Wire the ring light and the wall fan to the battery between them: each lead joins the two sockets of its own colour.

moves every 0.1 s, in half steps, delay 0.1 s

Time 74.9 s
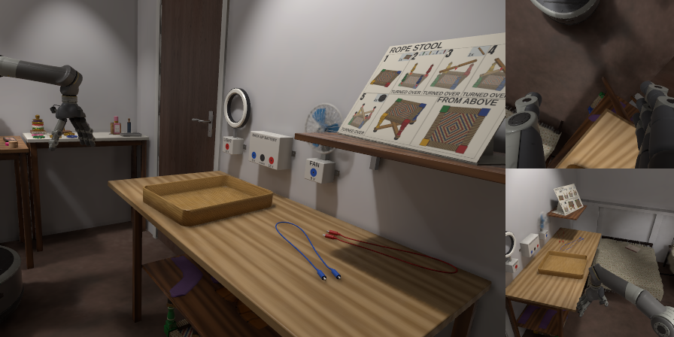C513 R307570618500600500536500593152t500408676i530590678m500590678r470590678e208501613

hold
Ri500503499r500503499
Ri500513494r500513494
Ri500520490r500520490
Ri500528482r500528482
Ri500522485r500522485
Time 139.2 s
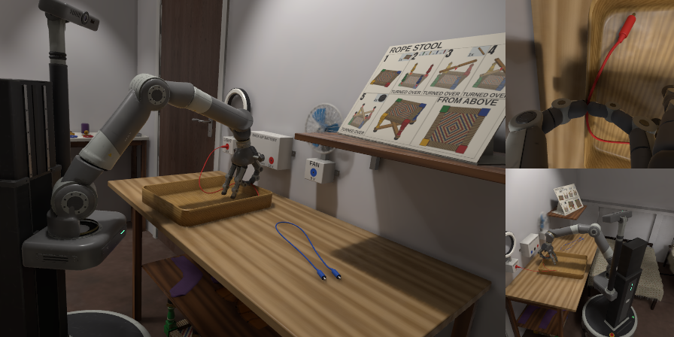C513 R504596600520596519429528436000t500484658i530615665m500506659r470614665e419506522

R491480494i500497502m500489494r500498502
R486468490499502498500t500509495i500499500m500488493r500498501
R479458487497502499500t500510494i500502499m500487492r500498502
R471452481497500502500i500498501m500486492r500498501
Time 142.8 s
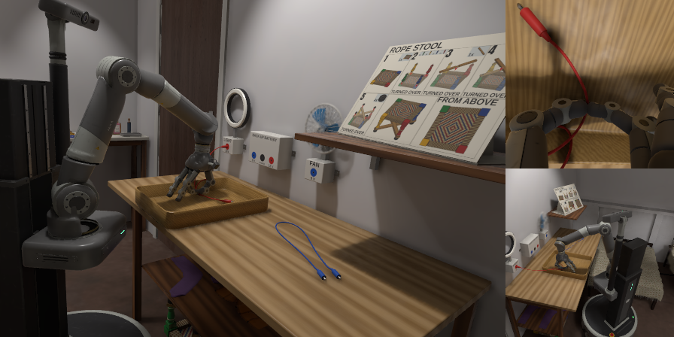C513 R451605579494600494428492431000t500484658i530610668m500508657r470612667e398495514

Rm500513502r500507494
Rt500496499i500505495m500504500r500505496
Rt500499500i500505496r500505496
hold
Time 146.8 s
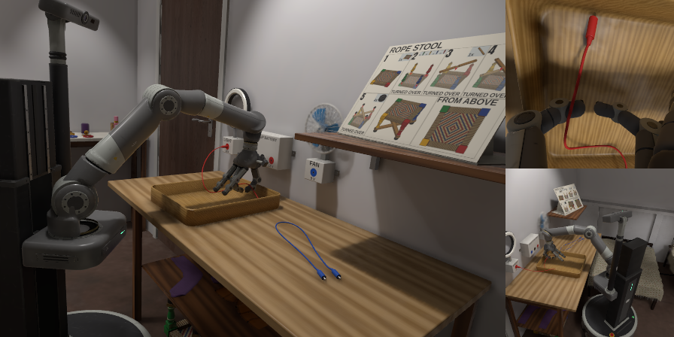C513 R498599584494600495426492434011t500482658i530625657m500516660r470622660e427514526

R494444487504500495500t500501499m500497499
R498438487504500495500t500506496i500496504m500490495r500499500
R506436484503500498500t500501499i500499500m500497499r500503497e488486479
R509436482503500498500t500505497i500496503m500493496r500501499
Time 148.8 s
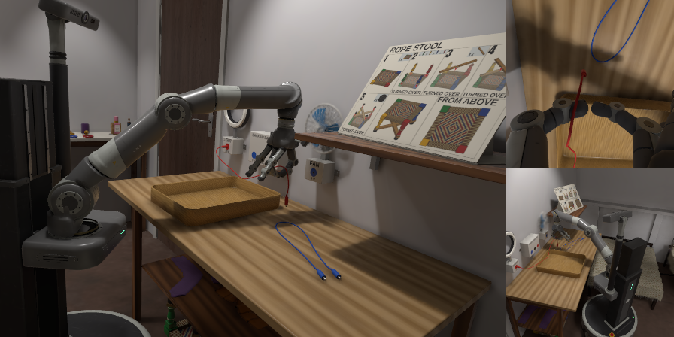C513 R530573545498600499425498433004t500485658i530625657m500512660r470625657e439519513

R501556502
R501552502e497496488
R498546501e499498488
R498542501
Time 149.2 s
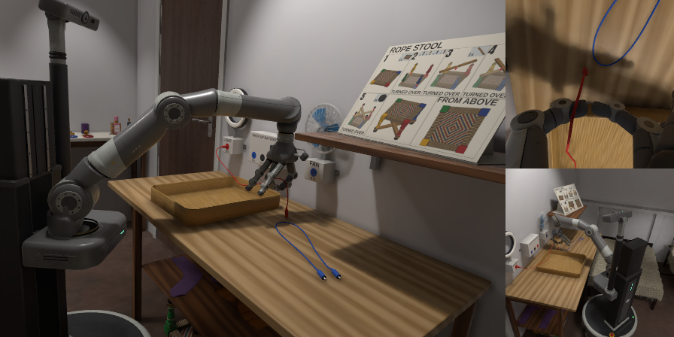C513 R530586545498600499425498433004t500485658i530625657m500512660r470625657e439518511

R496536505
R499530506
R499522503
R498514501
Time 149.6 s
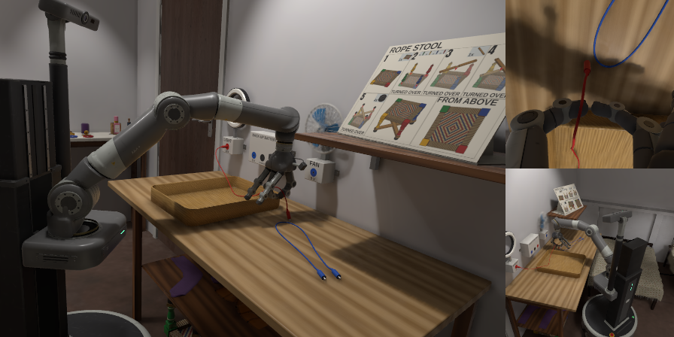C513 R530593546499600499425498434004t500485658i530625657m500512660r470625657e439518511

R498506501
hold
hold
hold
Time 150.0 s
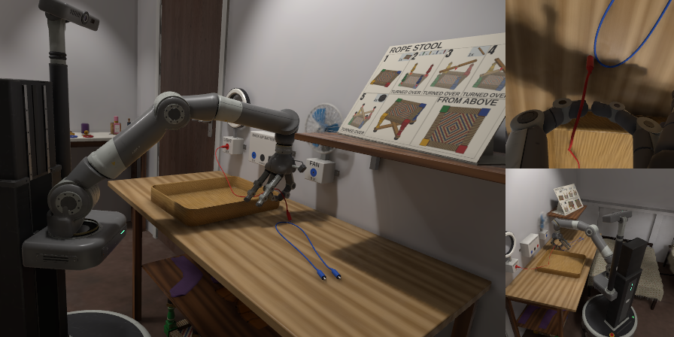C513 R530594546499600499425499433004t500485658i530625657m500512660r470625657e439518511

Rt500496500m500504500
Rt500487500m500512500
Rt500480500m500520500
Rt500478504m500521504
hold
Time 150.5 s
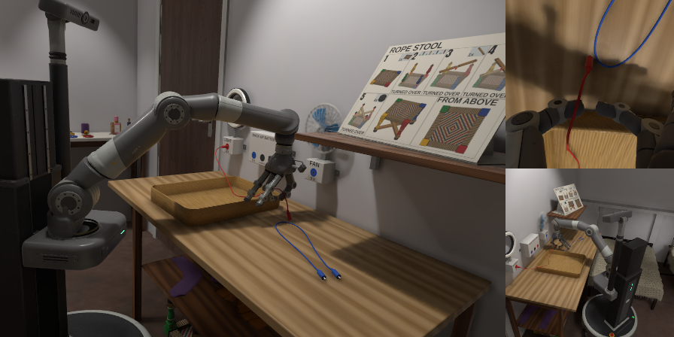C513 R530594546499600499425499433023t500476658i530625657m500522660r470625657e439518511

Rm500508504
hold
R502500499
R503500498501500497500t500500499
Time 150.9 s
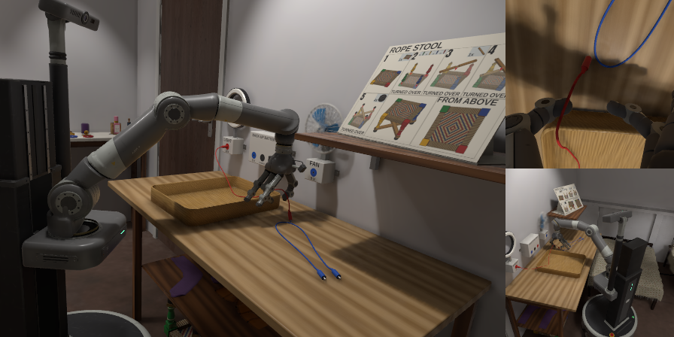C513 R530594546499600499425499433053t500461662i530625657m500537665r470625657e439518511

R506500498502500496500t500501499
R507498500504500495500t500501500
R511500498504500495500t500500501
R511500498504500495500
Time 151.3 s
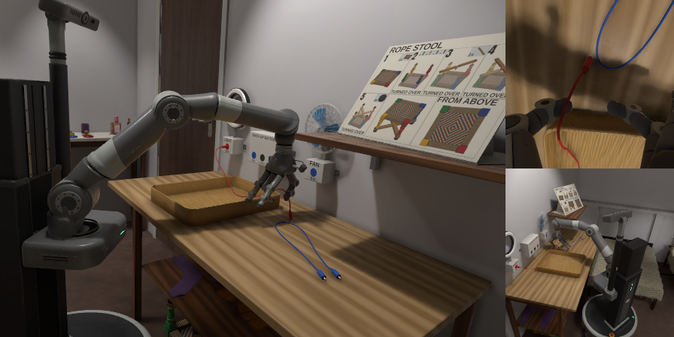C513 R531594546501600501425502433053t500461662i530625657m500537665r470625657e438518510

R511500498504500495500
R509498499504500495500
R509496499506500494500
R506496498506500494500
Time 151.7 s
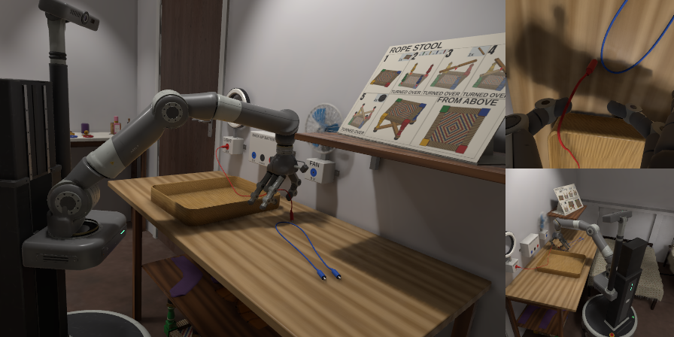C513 R533594546505600504426506433053t500461663i530625657m500537665r470625657e438517509

R505496497506500494500
R503496498506500494500
R503496498506500494500
R503496498506500494500
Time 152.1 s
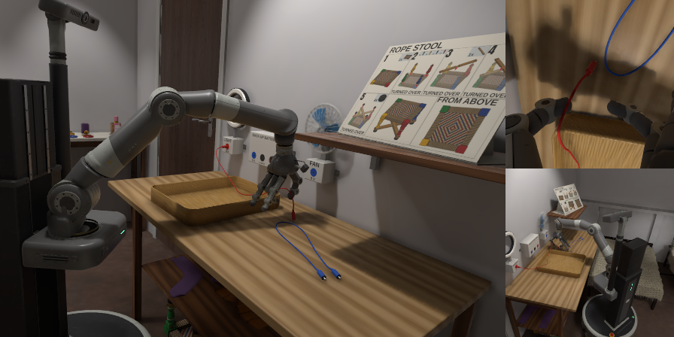C513 R535593545509599508426512434053t500460663i530625657m500537665r470625657e436515506

R503496498504500495500
R503498498502500496500
hold
hold
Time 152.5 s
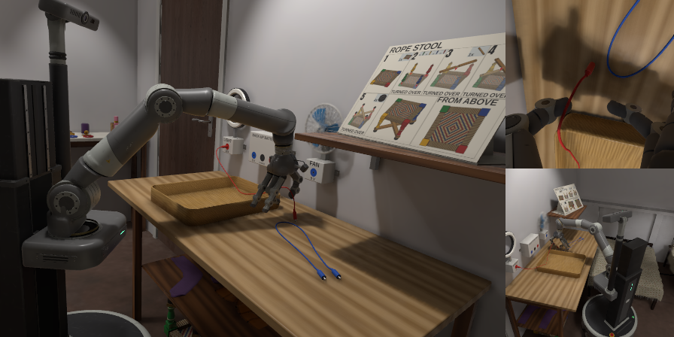C513 R536592545513599511427517434053t500460663i530625657m500537665r470625657e434513505

hold
R496506501498500504500
R491514501496500508500
R487526502490500514500
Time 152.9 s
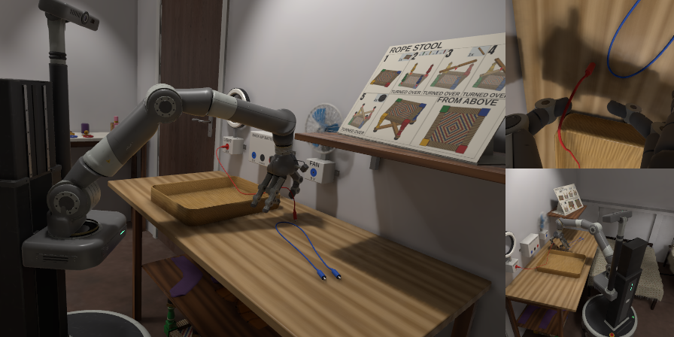C513 R535593545512599510426516434053t500461663i530625657m500537665r470625657e434513505

R481534501485500517500
R481538503487500516500
R483536504489500512500
R488532503492500510500
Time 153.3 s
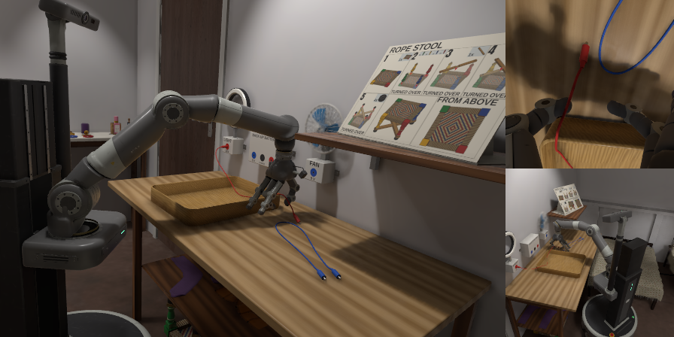C513 R531600546501600502425502433053t500461663i530625657m500537665r470625657e439518509

R490526507
R496520508497500502500
R504512509
R513508513
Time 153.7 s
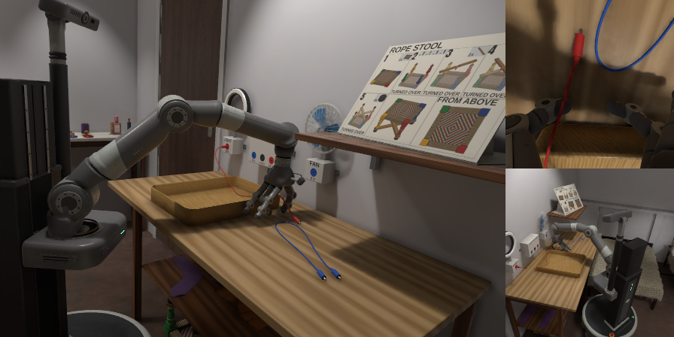C513 R529606547497600497425496434053t500461663i530625657m500537665r470625657e441521512

R518504512501500502500
R520500516
R520500516
R515498512
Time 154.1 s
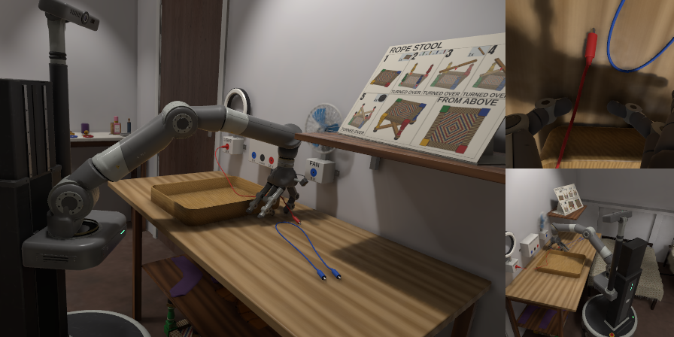C513 R533607550496600497425495434053t500461663i530625657m500537665r470625657e445526515

R510500508
R505500504
hold
hold
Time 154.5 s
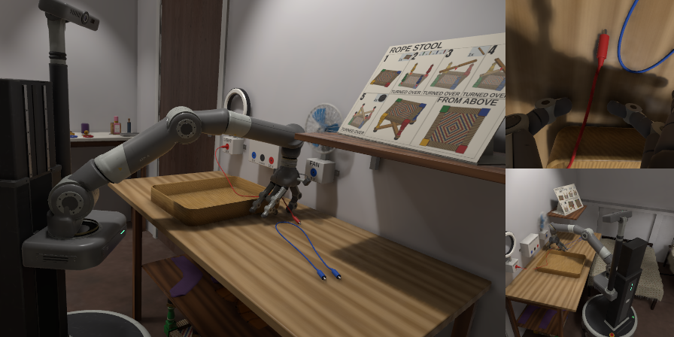C513 R535607552496600497426495433053t500461663i530625657m500537665r470625657e447529516

R501492497497502499500t500502496m500496495
R502482496496506498500t500512495m500488495
R504470492492510496500
R507462488489512495500m500491499
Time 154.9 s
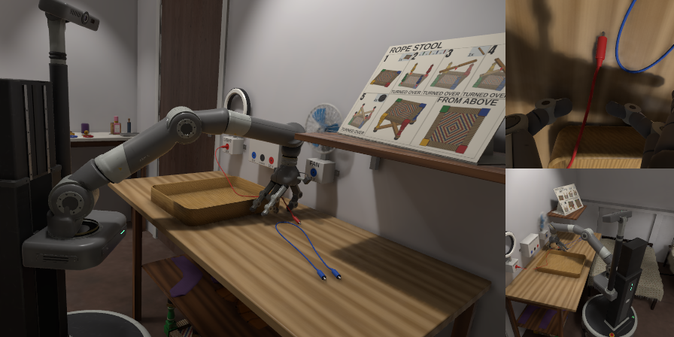C513 R535605551496600496424495435046t500463660i530625657m500533661r470625657e446529517

R511468483487512494500m500495500
R516480473483508492500t500502500m500495500
R520492465480504492500t500504500m500499499
R524502460479500490500t500509498i500496504m500492496r500496503
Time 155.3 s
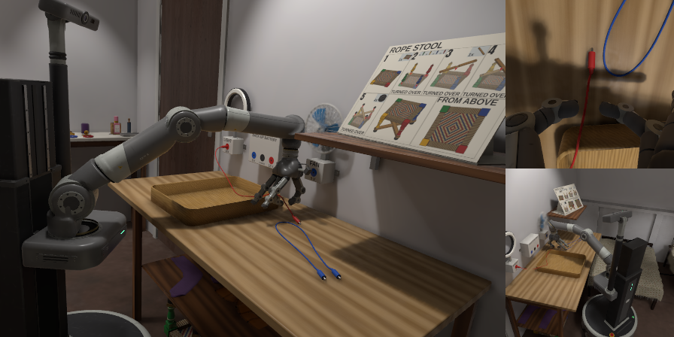C513 R538598547501599486419492442028t500472658i530625657m500524660r470625657e446529520

R526508459477498491500t500500499i500500501m500498499r500500499
R522510461477498491500t500504498i500496504m500489496r500496503e503506505
R519514471483498492500t500499501i500501499m500502502r500503498e501502502
R513520477488498493500t500503499i500499500m500496499r500499501e499502503
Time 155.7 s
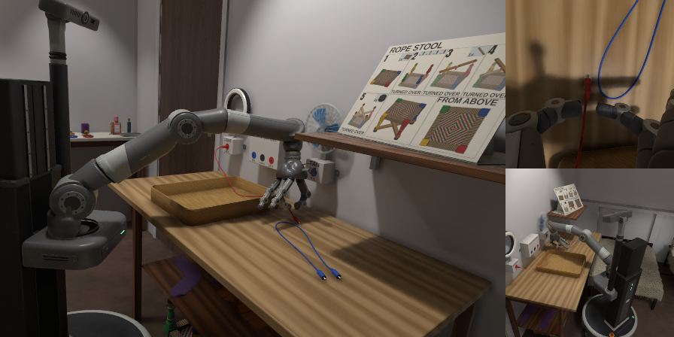C513 R543599538507595470419489443019t500476657i530623658m500518658r470622658e446531522

R507524488t500499501i500503497m500506503r500502498
R502524496i500504496r500501499
R500518500499500498500i500505496
R498516501i500505496
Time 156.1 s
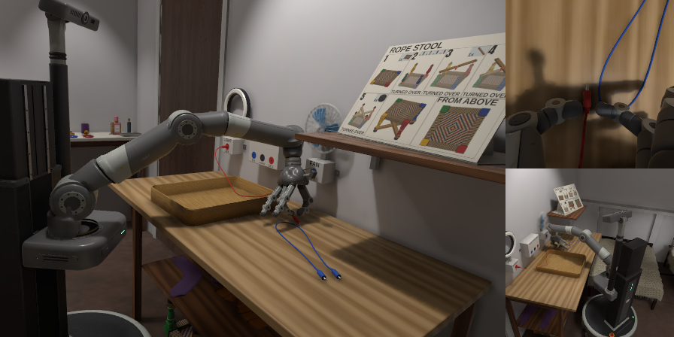C513 R545604535510593466419488443019t500477657i530621661m500520659r470623658e447532522

R500510500
R500506500i500501499
Ri500501499
hold
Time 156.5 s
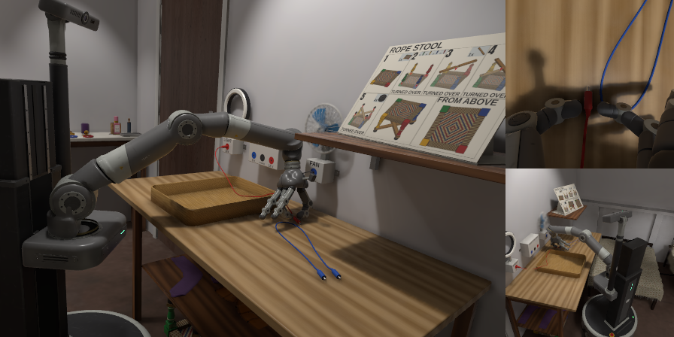C513 R545607535511593465419488443022t500476657i530624658m500521660r470625657e447532523

hold
Rt500505500m500495500
hold
Rm500495500
Rt500504500m500495500
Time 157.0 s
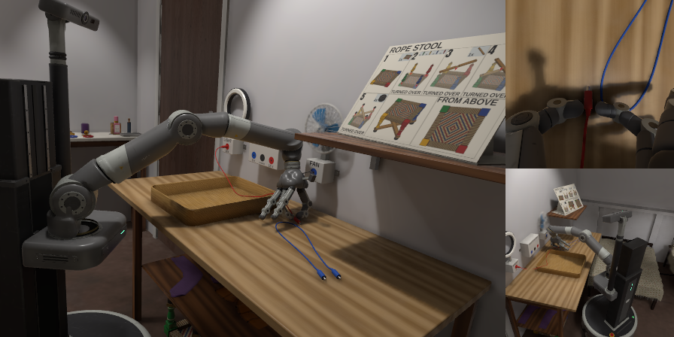C513 R545607535511593465419488443015t500479657i530623658m500518660r470625657e446532523

Rm500495500
Rt500503500m500495500
Rt500504500m500495500
Rt500499500m500499499
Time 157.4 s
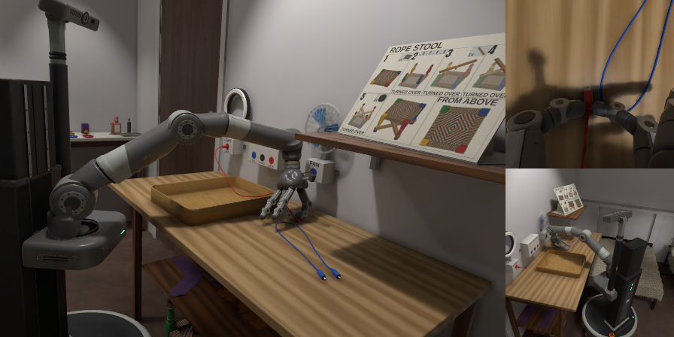C513 R545607535511593465419488443007t500482658i530623658m500513660r470625657e446532523

Rt500501499i500499500m500497498r500496503
Rt500502498i500495504m500495496r500493506
Ri500491507r500493506
Rt500504498i500492506m500495497r500492506
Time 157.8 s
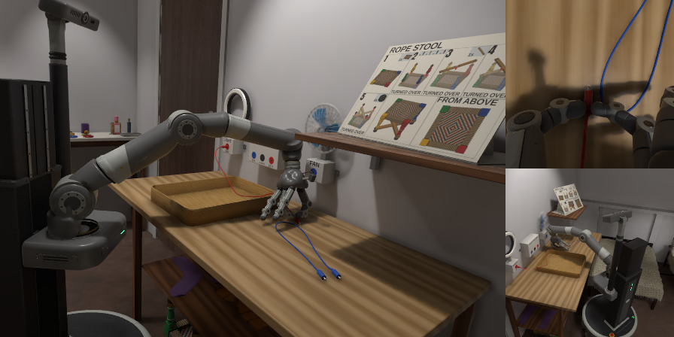C513 R545607535511593465419488443006t500482658i530617663m500511659r470620660e446532523

Ri500495504m500495498r500492506
Rt500503499m500496499r500492506
Rt500502499i500503498m500498499r500492505
Ri500504497r500492505
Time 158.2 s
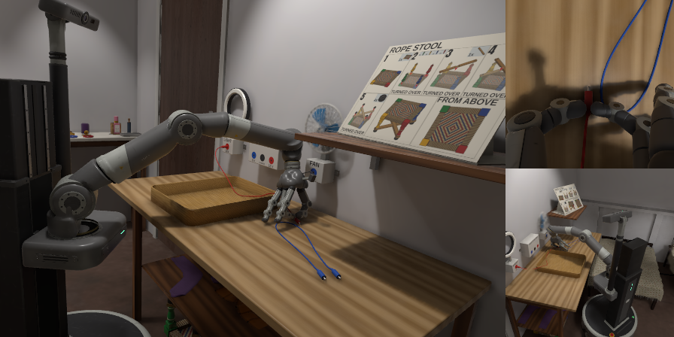C513 R545607535511593465419488443005t500483658i530609669m500511660r470611667e446532523

R500502500498500501500i500504497m500497499r500495503
R500504500499500503500r500499501
R498506501499500503500
R498506501498500504500
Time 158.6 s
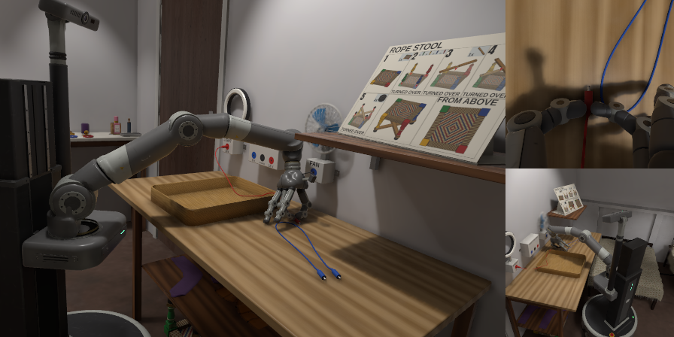C513 R545608535509593465419487443005t500483658i530611668m500511660r470606671e447533523

R499506503
hold
hold
Rt500503499i500504497m500495498r500502499
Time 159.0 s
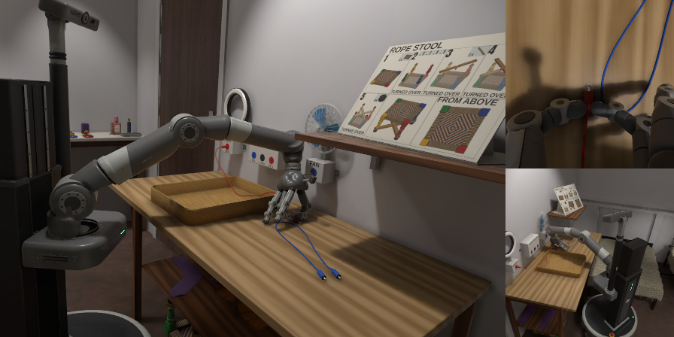C513 R545608535508593464419485443005t500483657i530611668m500512660r470607671e448534524

Rt500506497m500491495r500500499
Rt500509495i500502499m500486492r500498501
R500498500i500499501r500495503
R500494500i500497502r500492505
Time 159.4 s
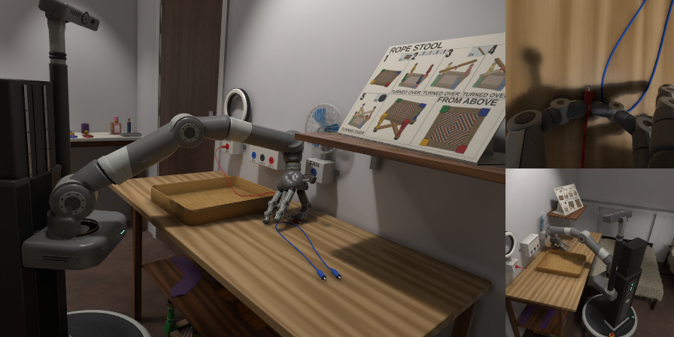C513 R545608535508593464419485443005t500483658i530613667m500511660r470606671e448534524

R499488498i500496502
R495478496i500497502
R487468492
R472462480
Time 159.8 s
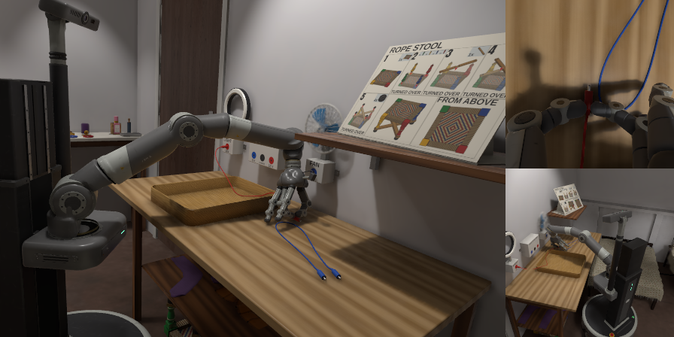C513 R544604534508593464419485443005t500483658i530605672m500511660r470599675e446532523

R456460467
R442460464501494502500
R435462474501488502500t500510494m500485491r500499500
R434460498498474501500t500512493m500482489
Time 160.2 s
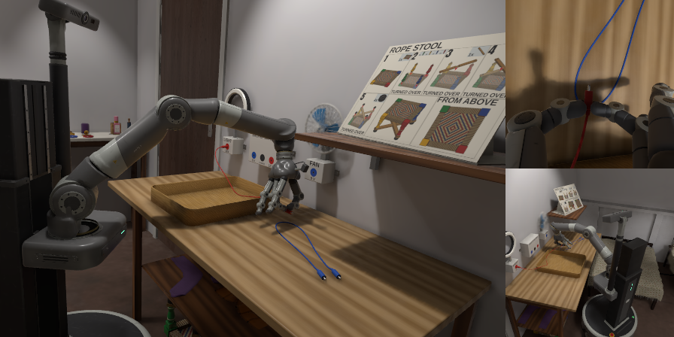C513 R534596528509593465421485440005t500483658i530606672m500511660r470599675e438520519

R440458528497460502500t500514492m500479487r500499500
R447458557498448504500t500516490m500476484r500498501
R452458573496440505500t500517489m500474482r500497501
R452456580495436503500t500519488m500471479
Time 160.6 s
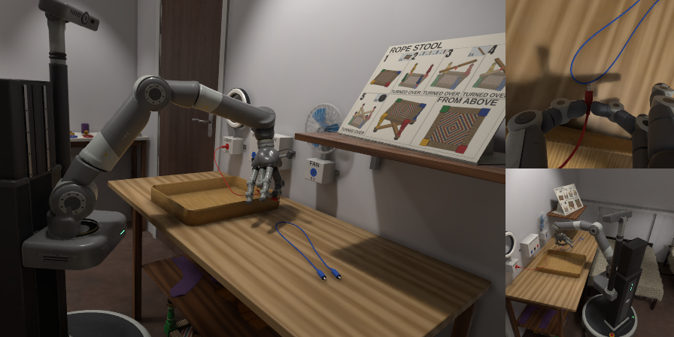C513 R520586538521593469450483415005t500483658i530606672m500511660r470596676e419505515

R453454582497436502500t500519487
R454454579497436502500t500520487m500470478
R455456580497436502500
R453456582498436501500
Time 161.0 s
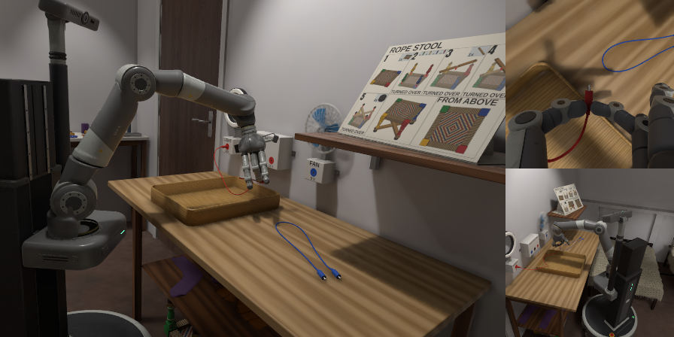C513 R510576556533592479497479402004t500484658i530606672m500511661r470594676e408499513

R455456580497438499500
R457456579497438499500
R462462580497440499500
R482474574499450498500
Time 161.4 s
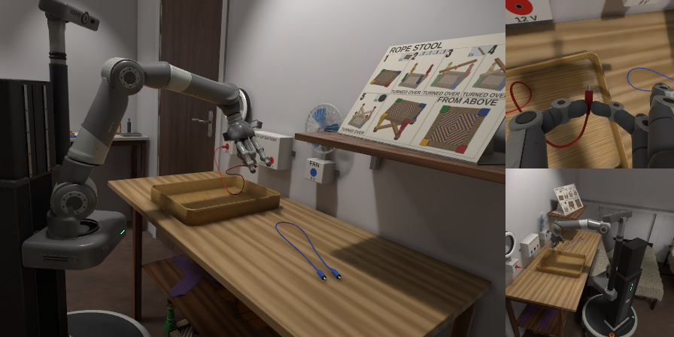C513 R502568572540592493537477410004t500484659i530606672m500511661r470594676e402496512

R503488570500462500500e523508506
R526504560500476500500
R538514547500488500500
R535514534
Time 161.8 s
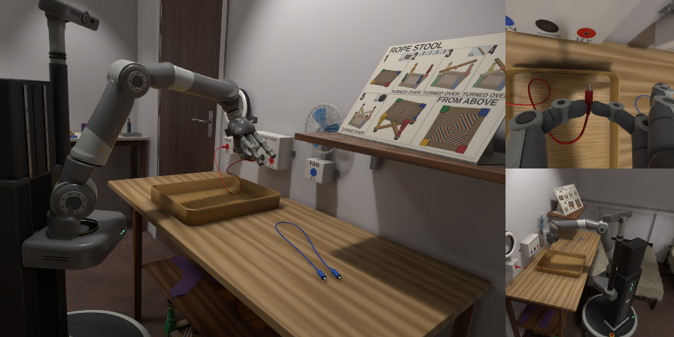C513 R504566587541591502559475423004t500484659i530606672m500511661r470594676e406498514

R525510519t500518488i500502499m500472480
R512504507m500473481r500499500
Rt500514490i500499500m500477485r500496502
Rt500511493i500498501m500483489r500495502
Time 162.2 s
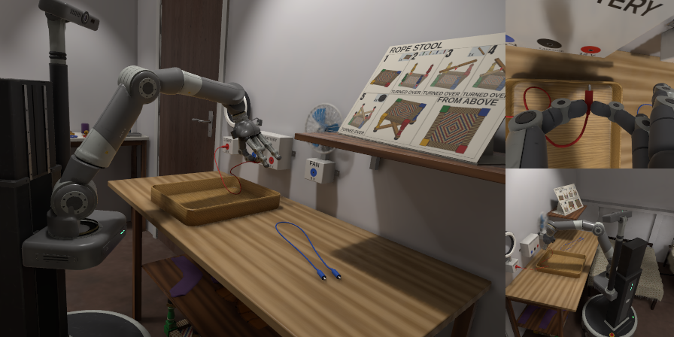C513 R508568591541591502559476423004t500484659i530607671m500511661r470593677e412501518

Rt500510494m500484491r500498501
R501500502i500497502r500501500
R505500504i500497501r500503499
R510500508500498500500
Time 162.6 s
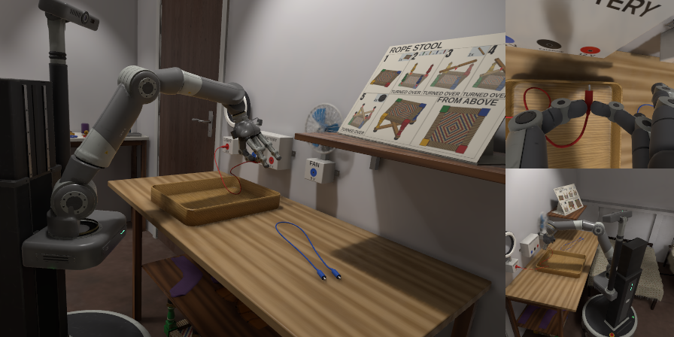C513 R509568591541591503559476423004t500484659i530603673m500511661r470592677e412502518

R519500514
R525500519502500499500i500497501r500502499
R527502523i500495502
R526500521
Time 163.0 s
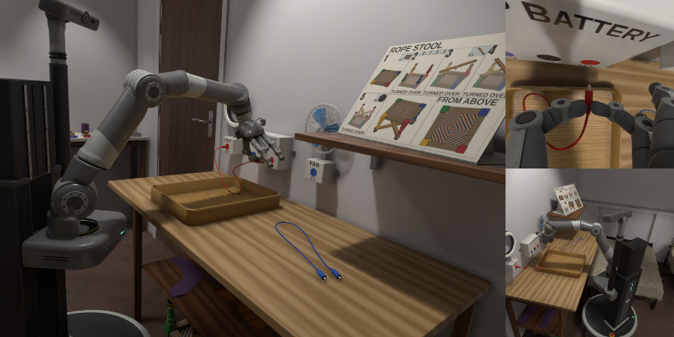C513 R513568595541591503559476423004t500484659i530599674m500511661r470594677e417505521

R522500519i500495502
R520500516
R514500510
R512500507
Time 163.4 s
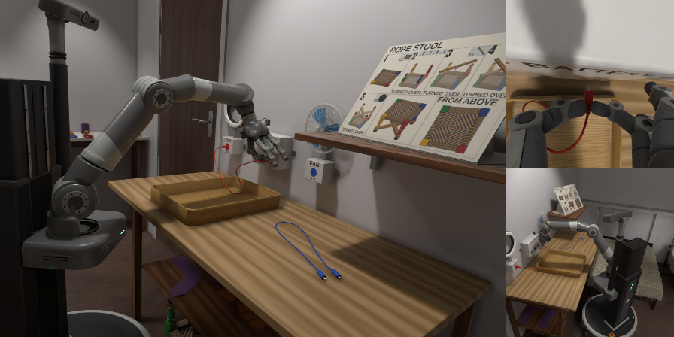C513 R518569599541591503559476423004t500484659i530595676m500511661r470594676e421509525

R509498506
R506498506
R505500504
Rt500511493m500483489
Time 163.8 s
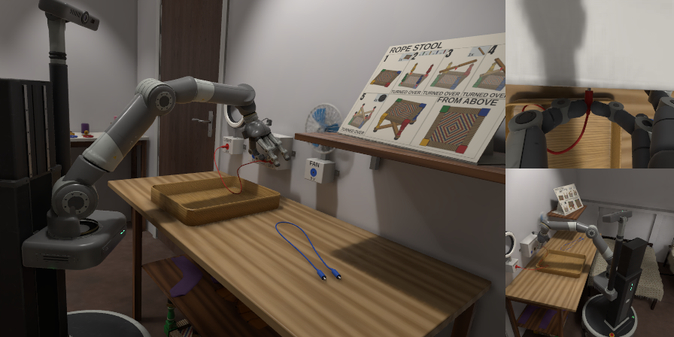C513 R519568600541591503559476423004t500484659i530595676m500511661r470594676e422510526

R505500504t500513492m500480487
Rt500515491m500477485
Rt500516489m500475482
R505500504t500518488m500472480
Rt500520486m500470477
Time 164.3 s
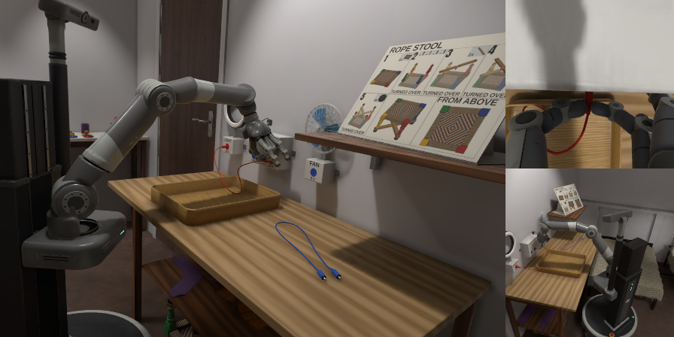C513 R519568600541591503559476423004t500484659i530595676m500511661r470594676e422510527

R508500504504498502500
R507498503512498507500
R508500502518500512500
R509500503523500516500
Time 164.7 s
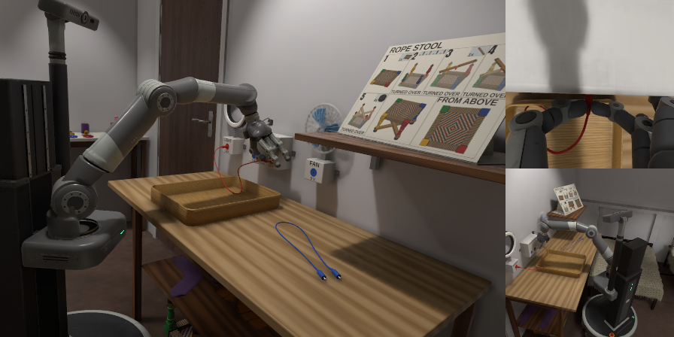C513 R520568600539592507560480423004t500484659i530595676m500512661r470594676e423511525

R511500502525500519500
R509500503523500516500
R509500503517500511500
hold
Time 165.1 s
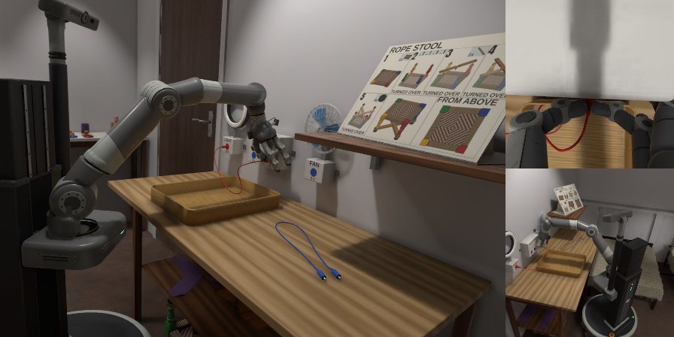C513 R520569600527594522561501421004t500484659i530595676m500511661r470594676e428512520

hold
Rt500515490m500476484
R500498500t500505497m500491495
R499498498t500499500m500501500
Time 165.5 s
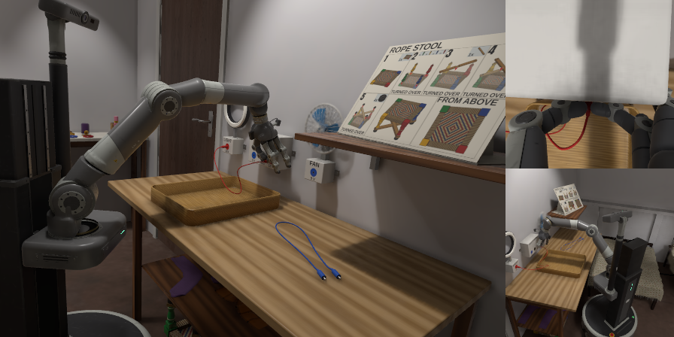C513 R520569600525594525561505421004t500484659i530595676m500511661r470594676e429512519

R495500496501500502500t500498500m500502500
R490502492t500496500m500504500
R487504487t500494500i500504498m500507500r500504498
R488506489t500496499i500515492m500507499r500516491
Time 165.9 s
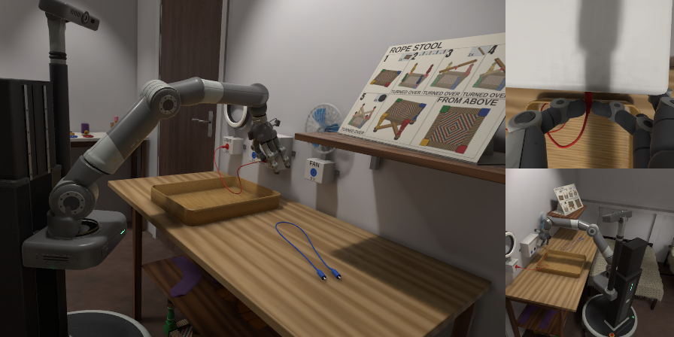C513 R519569599524594525561506421011t500480659i530595676m500515661r470595676e427510517

R490508492t500498499i500517491m500504499r500517491
R495506496t500500499i500516490r500516490
Ri500515490r500515490
Ri500513491r500513490
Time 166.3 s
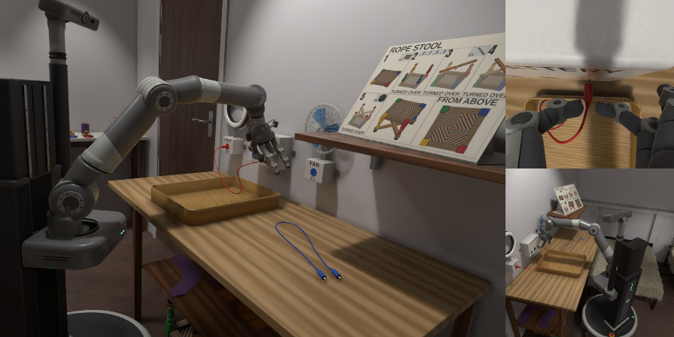C513 R517570598524594525561506421017t500479658i530612667m500518660r470612667e426509516

Ri500510492
Rt500505500m500496500r500504496
R497500499m500495500
R497502499t500505500m500495500
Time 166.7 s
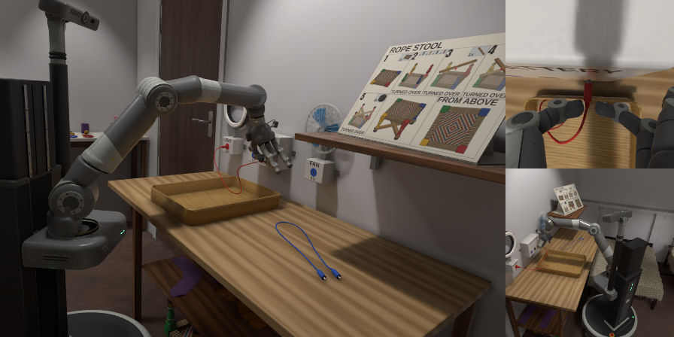C513 R517570598524594525561506421013t500480658i530621660m500517660r470620661e426509516

Rt500504500m500495500
R498502501t500503500m500495500
R498500501t500503500m500495500
Rt500504500m500495500
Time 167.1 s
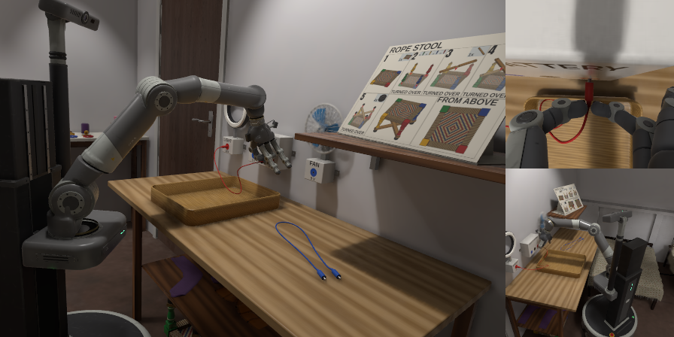C513 R517571598524594525561506421003t500485658i530620661m500511660r470620661e426509516

Rt500504500m500499500
Rt500503498m500494497r500504496
Rt500503498i500502498m500493496r500503498
Ri500501499r500502498
